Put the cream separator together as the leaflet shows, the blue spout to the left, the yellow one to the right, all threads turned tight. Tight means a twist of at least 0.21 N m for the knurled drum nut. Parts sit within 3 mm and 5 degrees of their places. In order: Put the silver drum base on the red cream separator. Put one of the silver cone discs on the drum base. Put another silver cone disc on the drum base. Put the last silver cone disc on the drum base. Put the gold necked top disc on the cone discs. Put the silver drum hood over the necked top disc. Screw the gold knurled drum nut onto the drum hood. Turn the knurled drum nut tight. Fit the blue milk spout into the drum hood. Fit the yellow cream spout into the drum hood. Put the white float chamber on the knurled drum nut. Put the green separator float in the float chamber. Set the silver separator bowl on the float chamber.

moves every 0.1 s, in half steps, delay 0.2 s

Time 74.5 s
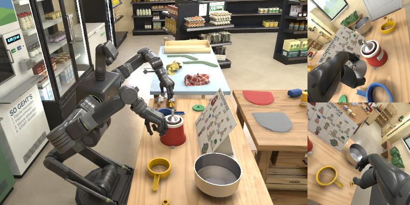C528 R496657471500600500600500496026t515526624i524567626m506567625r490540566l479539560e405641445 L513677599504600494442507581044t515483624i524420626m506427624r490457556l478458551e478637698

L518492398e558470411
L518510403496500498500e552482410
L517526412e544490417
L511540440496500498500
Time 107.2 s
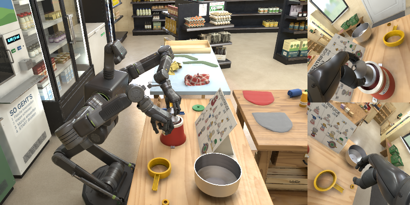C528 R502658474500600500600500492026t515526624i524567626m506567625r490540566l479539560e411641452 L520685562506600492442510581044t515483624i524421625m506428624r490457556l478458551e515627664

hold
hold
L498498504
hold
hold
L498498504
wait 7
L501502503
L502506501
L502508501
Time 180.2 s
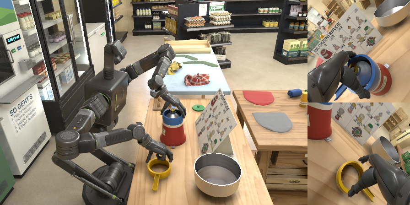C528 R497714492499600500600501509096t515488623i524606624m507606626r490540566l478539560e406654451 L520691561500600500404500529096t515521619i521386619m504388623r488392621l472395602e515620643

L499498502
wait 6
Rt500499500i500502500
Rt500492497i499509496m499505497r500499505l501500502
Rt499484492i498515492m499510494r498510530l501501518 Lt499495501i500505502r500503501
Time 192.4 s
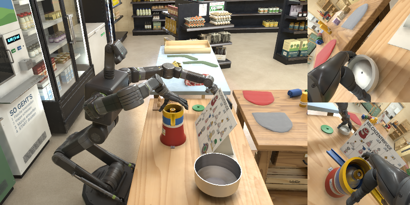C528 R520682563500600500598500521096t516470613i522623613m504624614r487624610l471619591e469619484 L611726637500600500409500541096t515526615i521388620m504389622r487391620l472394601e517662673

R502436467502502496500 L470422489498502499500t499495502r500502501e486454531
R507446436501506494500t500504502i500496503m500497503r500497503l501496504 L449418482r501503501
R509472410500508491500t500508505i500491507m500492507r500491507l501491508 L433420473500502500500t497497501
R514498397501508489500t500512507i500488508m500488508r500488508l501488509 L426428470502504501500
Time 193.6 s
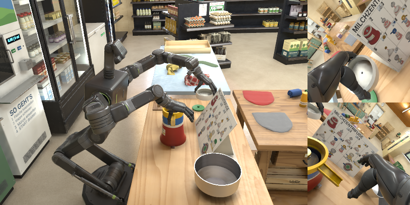C528 R528673517517599502598483508095t515486622i521596625m504597625r487598621l472598606e440632458 L577686624501600500411501546096t516522617i522389621m504390624r487393621l472397603e502641694

R514526397499510488500t499508500i500488500m500488500r500488500l500488502 L420440458502504501500
R514526397499508488500t500510500i500488500m500488500r500488500l500487501 L422446447500504500500
R515528399499508488500t500513500i500495500m500495500r500495500e464526492 L426458438499506502500i499508503m501508502r501504501
R515528399499510488500t500512500i500495500m500495500r500495500l500492499e470520493 L428466430
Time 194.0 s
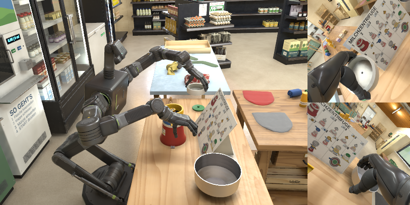C528 R532679494525597500597475502068t515498624i521581625m504582625r487581621l473588610e429642453 L561673617501600500412501548096t516522617i521389621m504390624r487393621l472397603e498636696

R514528401499510488500t500512500l500496500e476520494 L431478425501504503500
R513530407499508488500t500512500e482520495 L437486419500504500500e522460450
R511532429500506491500t500503500i500498500 L440492416500504500500e524460442
R506536454499504493500t500506499i500496499m500497499 L441496414500504500500e526462434
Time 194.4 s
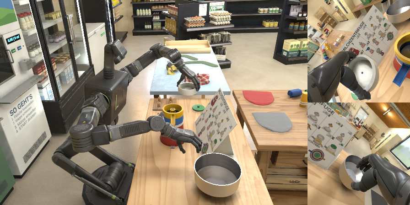C528 R536685472533595498594467496046t515512624i521573625m504574625r487574621l473576609e422647451 L545666602500600500414500551096t516522617i521389621m504390624r487393622l472397603e501629690

R501532480t500503500i500501500m500499500 L443498415500504500500e526466430
R500524496t500504500i500499500 L445498416499506502500e522466424
Rt500507499i500498500m500499500 L445498416
R498502504t500501500i499500500m500501500 L447498420498504499500
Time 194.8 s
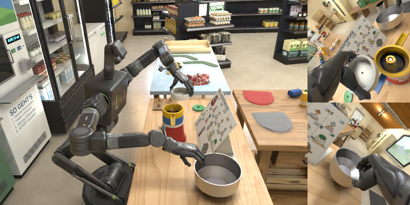C528 R538693461537593497593463493036t515520624i521570625m504571625r487573621l473575609e421650451 L533666583501600501416500553096t516522617i521389621m504390624r487393622l472397603e506621676

Ri500502500 L456498434
L465500450500502500500
L478508473
L488514489e502498483
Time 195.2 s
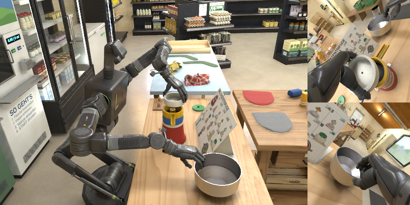C528 R538695460537593497592463493033t515523624i521571625m504572625r487573621l473575609e421650451 L522666566500600500417500556096t516522617i521389621m504390624r487393622l472397603e510615659

L496510498e500498496
hold
hold
hold
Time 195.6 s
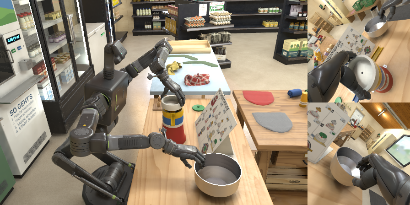C528 R538695461537593497592463493035t515522624i521572625m504572625r487573621l473575609e421650451 L519668561500600501417500556096t516522617i521389621m504390624r487393622l472397603e511614654

hold
L498498504
R500496504 L500498504
L501500507
hold
L498498504
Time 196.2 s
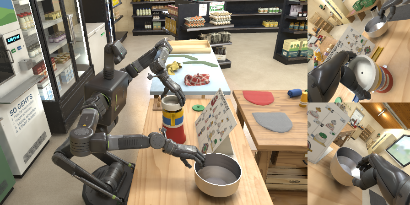C528 R538695461537593497592463493035t515522624i521572625m504572625r487573621l473575609e421650451 L519668561500600500417500556096t516522617i521389621m504390624r487393622l472397603e511614654

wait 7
L499500502
L499504502498500499500
L502508501
L502508501496500500500
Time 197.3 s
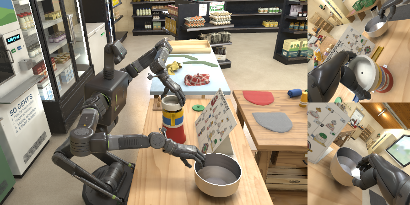C528 R538695461537593497592463493035t515522624i521572625m504572625r487573621l473575609e421650451 L519669562500600500417500556096t516522617i521389621m504390624r487393622l472397603e511614655

L500508500
L499508502
L498508504
L498510504
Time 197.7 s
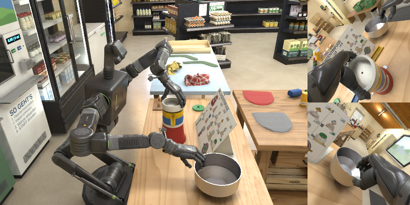C528 R539695461537593497592463493035t515522624i521572625m504572625r487573621l473575609e421650451 L520671561500600498417501556096t516522617i521389621m504390624r487393622l472397603e511616655

L499506502
hold
hold
hold
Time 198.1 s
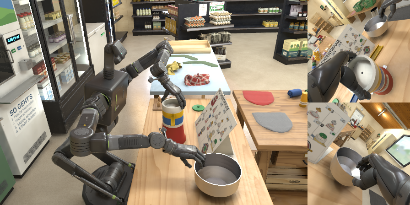C528 R538695461537593497592463493035t515522624i521572625m504572625r487573621l473575609e421650451 L520673561500600498417501556096t516522617i521389621m504390624r487393622l472397603e512617655

hold
L498498504
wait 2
L499500502t500499501i499506502m501505501r500502501
Lt499500500i500501500m500501500r500501500
Lt499500500i500499500m500499500r500499500
Lt502501499i500498499m500498499r500498499l500499499
Lt503503498i500498499m500498499r500498499l500498498
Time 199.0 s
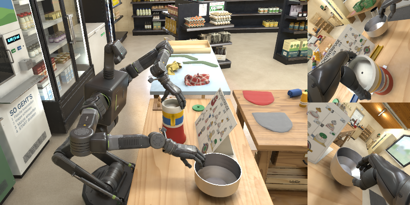C528 R538695461537593497592463493035t515522624i521572625m504572625r487573621l473575609e421650451 L520673561500600498417501556096t516523617i522388620m504389624r487393621l472397603e512617655

L499496502t499503498i500498498m500498498r500497498l500496498
L499472502t499507495i500493494m500492493r501493495l499488492
L501446507t496508493i499491493r501489492l499484488
L514438530t499504497m500491493
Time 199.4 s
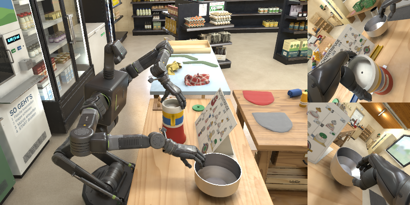C528 R539695461537593497592463493035t515522624i521572625m504572625r487573621l473575609e421650451 L520673561500600498417501556096t517526615i522385619m504386622r487390620l472395602e512617655

L527448555t499496502i500501502m500504503r500503503l500508506
L541478576t500490508i500510508m500512508r500510507l500512509e487518572
L549510587t500488508i500511508r500511507l500511508e486532581
L552528593t500489507i500514508m500513506r500512504l501508505e485544585
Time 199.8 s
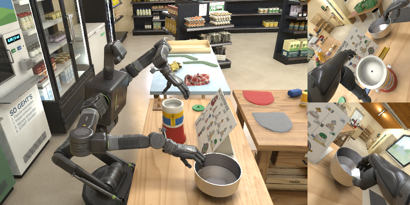C528 R538695461537593497592463493035t515522624i521572625m504572625r487573621l473575609e421650451 L524661569501600498417502556096t515529613i521379615m504381618r488383616l472389597e509615662

L550534590i500514506m500513502r500513502l501508504
L547540586503500499500t500494503i500514504m500512501
L546544583t500491503i500511501m500511500r500511500l500505502
L546548583t500487503i500509500m500512500r500511500l500501501
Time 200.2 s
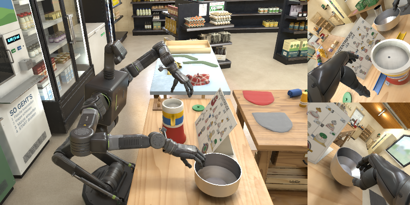C528 R539695461537593497592463493035t515522624i521572625m504572625r487573621l473575609e421650451 L536668588500600498417501556096t515517621i521396625m504399625r488400622l473401605e506624680

L546552583t500489502i500511500m500512500r500511500l500502501e468544560
L546552583t500492501i500513500m500512500r500512500l500506503
L545550582t500490500i500513500m500512500r500512500l500507503
L545552582t500488500i500512500m500512500r500512500l500509502
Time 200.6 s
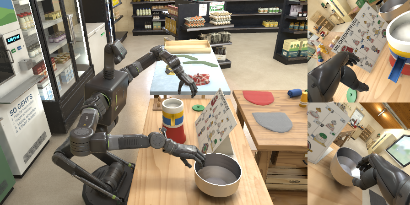C528 R539695461537593497592463493035t515522624i521572625m504572625r487573621l473575609e421650451 L546679606500600499418501557077t515504624i521410625m504413625r488413622l473404607e500635694

L546552583t500488500i500512500m500512500r500512500l500512501
L546552583t500488500i500511500m500505500r500505500l500512500
L545552581t500489500i500505500m500505500r500505500l500511500
L545552581t500489500i500504500l500509500
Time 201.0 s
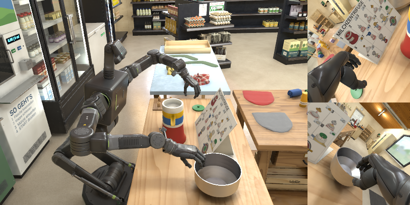C528 R539695461537593497592463493035t515522624i521572625m504572625r487573621l473575609e421650451 L556690623500600499418501557049t515491624i521426625m504428625r488428622l473418609e493644703

L545550581t500489500l500505500e484514514
L545550582503500499500t500498500i500504500l500503500
L543548577t500499500i500501500
L533550561t500499500
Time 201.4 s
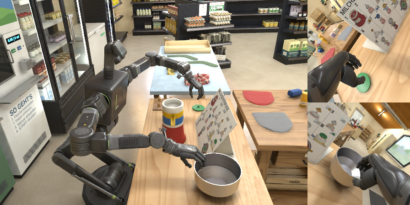C528 R539695461537593497592463493035t515522624i521572625m504572625r487573621l473575609e421650451 L566702641500600499418501557031t515478625i521432625m504431625r488431622l472428609e489650707

L522546539t500494499i500501500m500501500
L510538519t500497500i500499500
L501528507t500498500
L497514501
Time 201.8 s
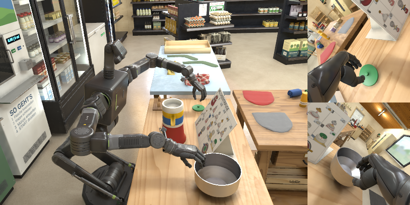C528 R539695461537593497592463493035t515522624i521572625m504572625r487573621l473575609e421650451 L573713652500600500418500557028t515475624i521433625m504432625r488431622l472429609e488653708

hold
hold
hold
hold
hold
